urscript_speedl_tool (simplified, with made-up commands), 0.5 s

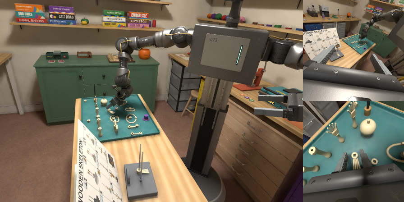R -258 669 1182, -63 74 23, 35 0 94, 37. L 384 259 539, -80 28 54, 56 0 83, 110. Base. Camera 726, 3 45 89, 100 -8 0

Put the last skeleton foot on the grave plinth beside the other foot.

right: speedl(in_tool([-0.025, 0.002, 0.030, 0.01, 0.00, -0.01]), a=5)
right: rq_move(168)
left: speedl(in_tool([0.000, 0.000, 0.000, 0.00, 0.00, 0.00]), a=5)
left: rq_move(0)
set_base([0.000, 0.000, 0.000])
